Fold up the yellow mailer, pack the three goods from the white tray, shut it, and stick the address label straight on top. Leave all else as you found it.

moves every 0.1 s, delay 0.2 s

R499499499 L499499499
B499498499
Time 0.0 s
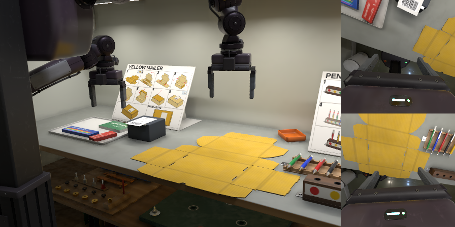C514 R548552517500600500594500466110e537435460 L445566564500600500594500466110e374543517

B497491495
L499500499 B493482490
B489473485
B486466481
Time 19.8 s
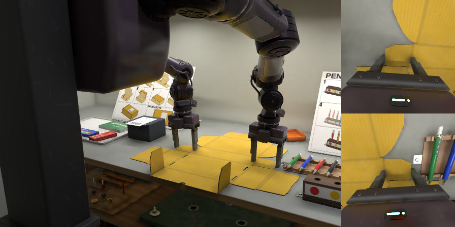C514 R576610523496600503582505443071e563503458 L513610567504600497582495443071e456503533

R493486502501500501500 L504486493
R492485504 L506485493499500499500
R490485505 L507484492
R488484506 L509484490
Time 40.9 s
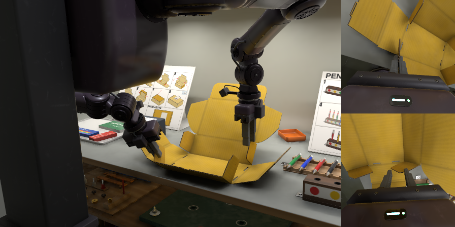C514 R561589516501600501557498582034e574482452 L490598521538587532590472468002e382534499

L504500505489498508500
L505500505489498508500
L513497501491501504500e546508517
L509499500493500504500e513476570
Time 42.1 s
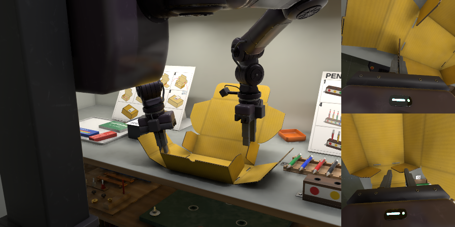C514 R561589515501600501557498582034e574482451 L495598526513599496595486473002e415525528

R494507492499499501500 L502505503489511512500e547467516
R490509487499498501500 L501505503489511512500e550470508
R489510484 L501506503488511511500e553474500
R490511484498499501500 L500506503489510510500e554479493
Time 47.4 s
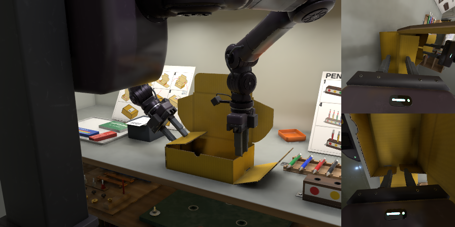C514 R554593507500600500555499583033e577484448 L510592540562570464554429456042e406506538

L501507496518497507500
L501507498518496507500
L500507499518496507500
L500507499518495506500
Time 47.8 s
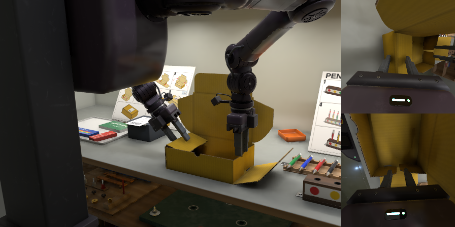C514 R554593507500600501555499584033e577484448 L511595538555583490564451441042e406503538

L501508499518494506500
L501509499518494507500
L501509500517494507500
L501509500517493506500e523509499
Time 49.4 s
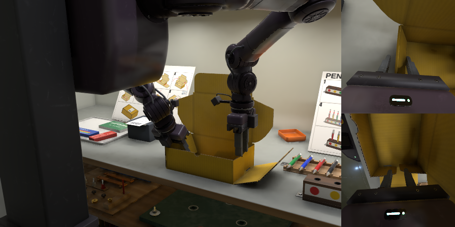C514 R554593507500600501555499584033e577484448 L509603540534582547582499443033e419511537

L498500501
L502499498500500500500
L502497498
L503496498
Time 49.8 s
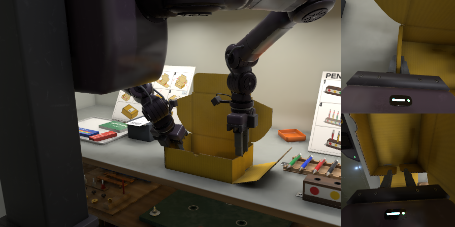C514 R554594507501600501555499584033e577484448 L508603541533582547582500443009e419511537

hold
hold
L503498498
hold
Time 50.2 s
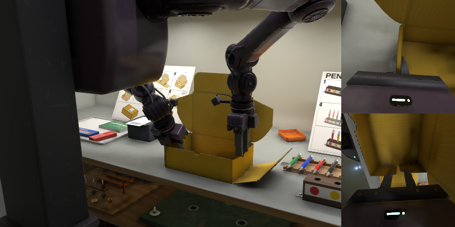C514 R554594507501600501555499583033e577484448 L508603541532582548582501443009e419511537

L503499498499500499508
L503505498
L503511498e506500500
L502514498
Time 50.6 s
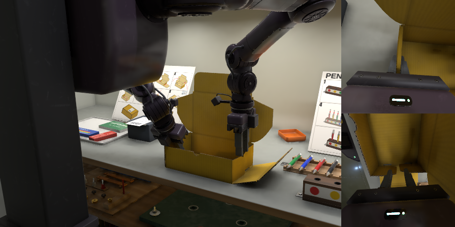C514 R554593507501600501555499583033e577484448 L508603541532582548582500443008e419511537

L502519498500500500508
L502517497
L502513498
L502507498
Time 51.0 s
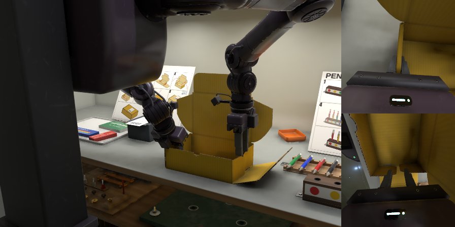C514 R554593507501600501555499583033e577484448 L508605541532582547583500444010e420511537

L502502498
L502500498
hold
hold
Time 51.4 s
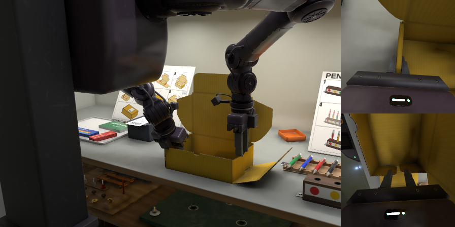C514 R554594507501600500555499583033e577484448 L508606541531583547583500444010e420512537

R498506499
R495503500
R494492493500503502500
R495480484499506504467
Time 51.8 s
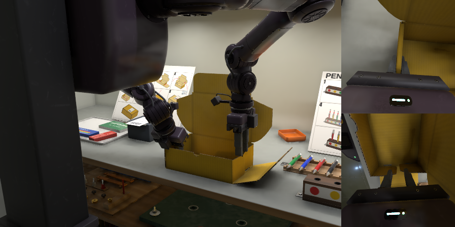C514 R554593507501600500555499583033e577484448 L508606541531583547583500444010e420512537

R504479482499510506500
R511487484499514507500e511496478
R515494486499516508500e510499481
R516494488499516509500 Le504498501
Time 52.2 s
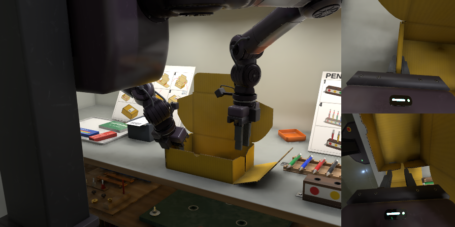C514 R555587501493600499567505574023e582482440 L508606541532582547582500443010e420512537

R516494487499516509500
R516494486499516509500
R516495487498516509500
R516494488498516509500
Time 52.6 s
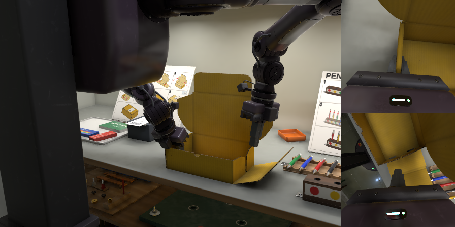C514 R562584496479598501581517556000e586482429 L508606541532582547582500443010e420511537

R514496490499516508500
R513497492499517507500
R512499495498517506500
R511501498498517505500
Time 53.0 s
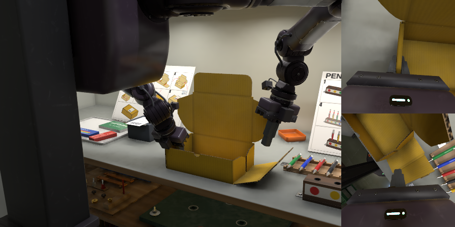C514 R569582492468595505590529533000e588483421 L508606541532582547582500443010e420511537

R510502499498517504500
R511501499498517504500
R510501498498518505500
R510501499498518505500
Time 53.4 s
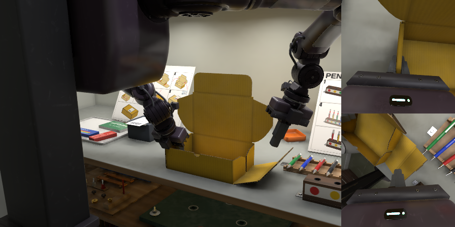C514 R575583491463592510593536508000e589486417 L508606541532582547582500443010e420511537

R511502499498517505500
R511501500498517505500
R511501498498517505500
R511501499498517504500
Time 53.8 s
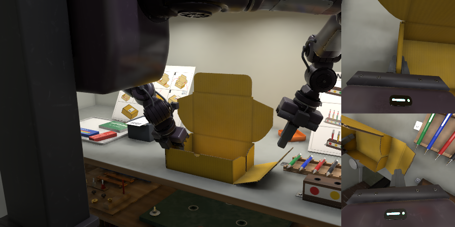C514 R580584491460590517588543481000e589488413 L508606541532582547582500443010e420511537

R511502499498518504500
R511502499499517505500e500503495
R511505496501513508500
R512509495504509510500
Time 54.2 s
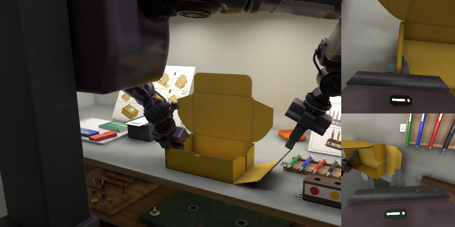C514 R585585491459588525577548458000e589490410 L508606541532582547582500443010e420511537

R506519497507505512500
R497526502509501512540
R484531511507500508540
R474530518503500503540
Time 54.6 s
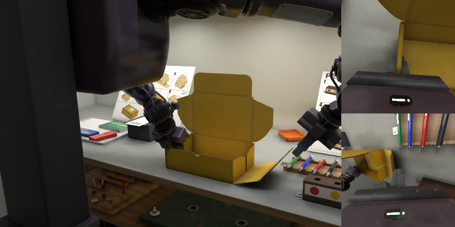C514 R588591490449578535564562455000e589494409 L508606541532582547582500443010e420511537

R476512515502500502540
R485492510504500504540
R488485507504500505500 L499501500501500499500
R484486507504500506500
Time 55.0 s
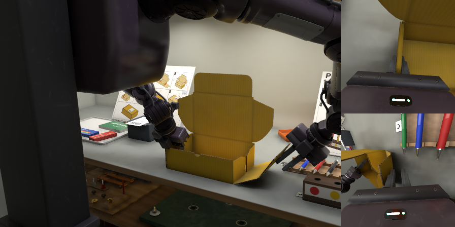C514 R580599496443572539560569459023e586503415 L509606541532583547582500443010e420511537

R482488508503500505500
R481490509503500503500
R480492509
R479494509
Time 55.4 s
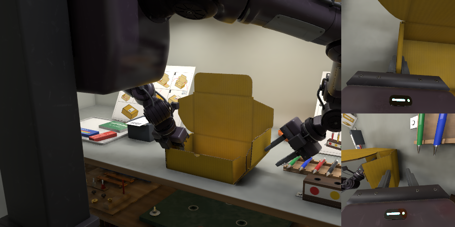C514 R573594500437565543554576463042e586503413 L509606540532582546582500442010e420511538

R475497511e500502506
R471500514e498503508
R470502517501500498500
R472503516501500495500 L499501501
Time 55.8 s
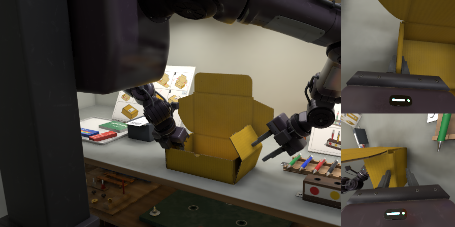C514 R563592505437564544553577464042e585504412 L509606540532583546582500442010e420511537

R481504510500500489500
R488504505500501484500
R494505501500502481500
R496505500500502481497
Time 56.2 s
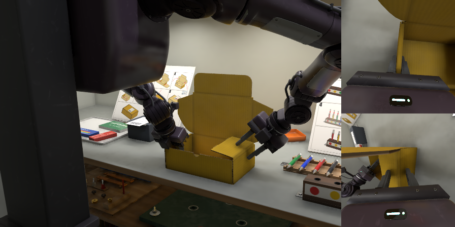C514 R555593510448572546564569464042e585505411 L508606541532583546582500443010e420511537

R496506500499502481496
R496506500499503482509
R496507500499504482500e500500507
R495508501499504483500
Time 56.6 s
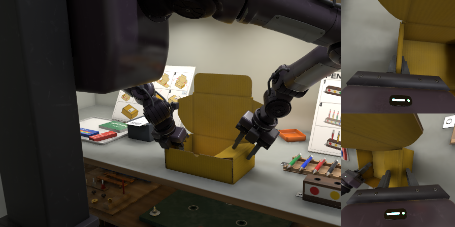C514 R554594510469582548578551462042e586504409 L508606541532583546582500443010e420511537

R495509501499504483500
R495509501499505483500
R496510501499506483500
R497511501499506484500
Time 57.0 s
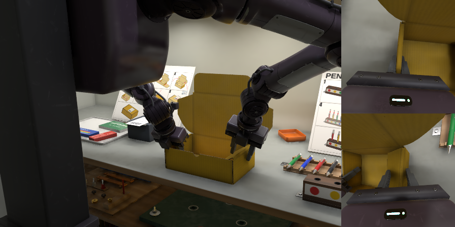C514 R554597510501587549586525455042e585506413 L508606541532583546582500443010e420511537

R497512502499507484500
R498512501499507485500
R504511496500504490500e495505513
R509509492500502496490
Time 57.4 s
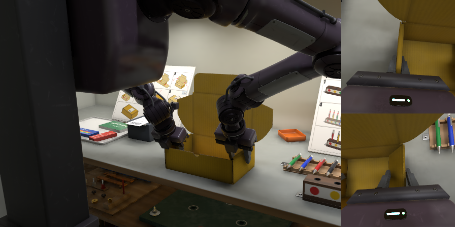C514 R553600511525584548584506446042e582510418 L508606541532583546582500443010e420511537

R510505493500501498460
R505502496500500499460
R502500498500500500460
hold
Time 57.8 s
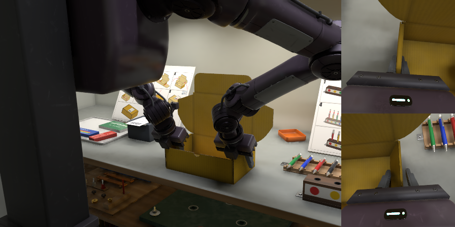C514 R556603509533582547582500443042e581511421 L508606541532583546582500443010e420511537

R502499498499500499468
R499499499
hold
hold
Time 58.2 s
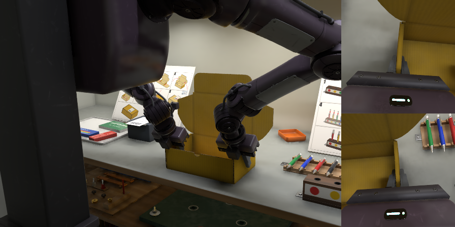C514 R557603508533582547582499443009e581511420 L509606541532583546582500443010e420511537

R496497501
R496496501
R496496501
hold
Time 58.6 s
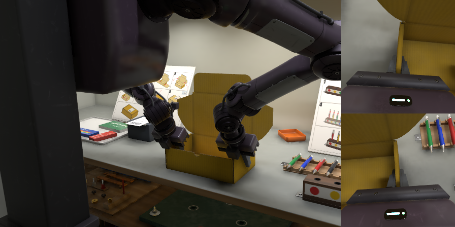C514 R557603508534582546582499443008e581511420 L509606541532583546582500443010e420511537

hold
hold
R496504501501499502508
R496511501
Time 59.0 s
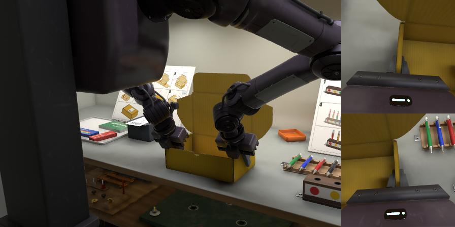C514 R557603508534582546582498443008e581511420 L508606541533582546582499443010e420511538

R497514500
R497518500
R497519500
R497514499500499500508
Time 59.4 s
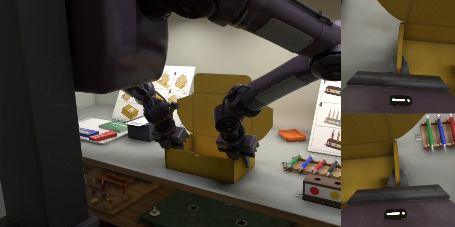C514 R557605508533582547582500443009e581512421 L508606541532583547582500443010e420511537

R497508500
R497502500
R497501500
hold
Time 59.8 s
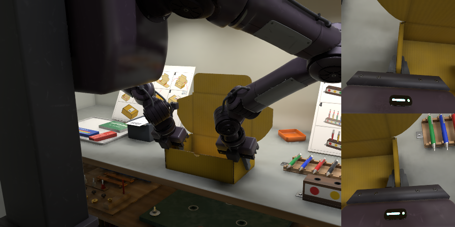C514 R557606508532583546582499443009e581512420 L508606541532583547582500443010e420511537

hold
R497501500502499499515 L501501500501500499515
hold
hold
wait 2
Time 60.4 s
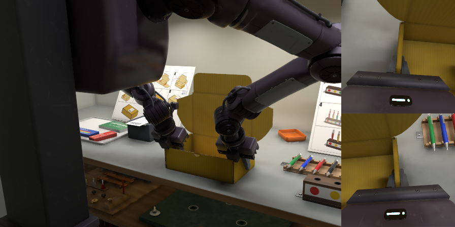C514 R557606508532583546582500443009e581512420 L508606541532582547582500443012e420511537

hold
hold
hold
R498502500501500499500
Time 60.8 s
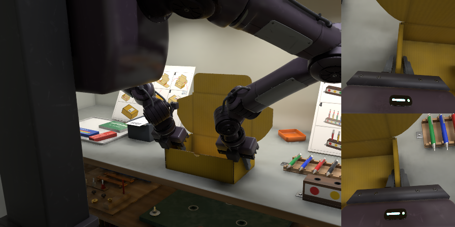C514 R557606508532583546582500443019e581512420 L508605541532582547582500443025e420511537

hold
R496493498498500502500e501498502 L499493498497500502500
R494477494492500506500e502496501 L497477494491499506500
R496462493488500508500e502494505 L496463493488499509500
R497457495486500510500e501491515 L497457496487500511500
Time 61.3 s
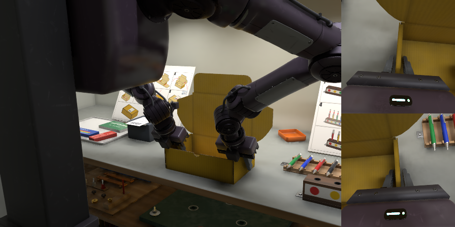C514 R556605508530584545583500444024e581512420 L508604540531584545582500443025e420511537

R501466496485500510500 L496466500486500511500
R507487494485500510500 L492487505486499511500
R508504493488500508500 L491504506489499509500
R504510496492501505500 L494510503493500506500
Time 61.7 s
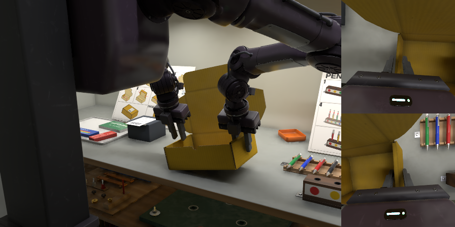C514 R556589506518594527583500444025e582508424 L507589539519594527582499443025e422509538

R500511498496501503500 L498511500496500503500
R498511498 L498512499
R498509499500500500497 L498512499
R499504501500500500496
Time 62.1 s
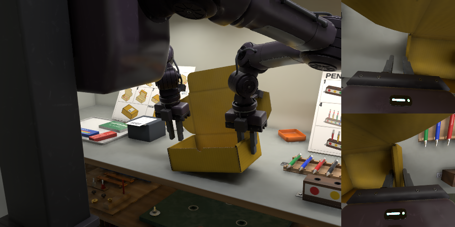C514 R558593504510598514582500443025e580509428 L505592540511598514583499444024e426509538

R499500501500500500509 L500501500500500500500
hold
hold
hold
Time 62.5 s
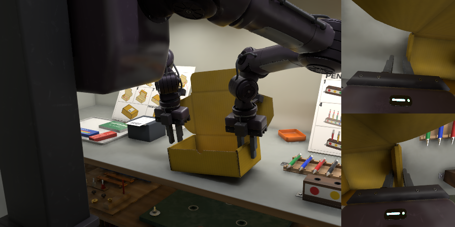C514 R558595504510599514582500443025e580509428 L505595541510598514583500444024e426510538

hold
hold
R501508498507500495500 L500487498
R502516497513500490500 L501477497e505485506
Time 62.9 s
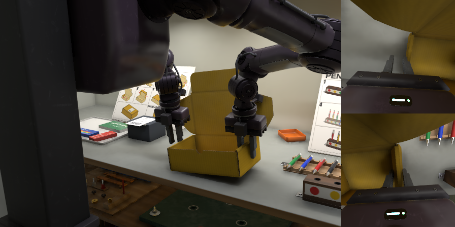C514 R558595504510599514583500444024e580509428 L505595541510598514583500444024e426510538

R502516495515500489500 L507480490502500499500e511484506
R502511498516500489500 L511489484503500498500e514493501
R502509499516500488500 L508496487
R502507499515500489500
